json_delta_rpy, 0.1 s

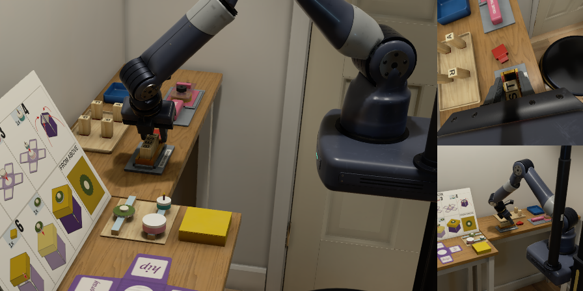R 549 43 48, -1 -56 -83, -100 1 0, 36. Base. Camera 230 1507 763, 10 -89 -44, -99 -14 5

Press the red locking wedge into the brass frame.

{}
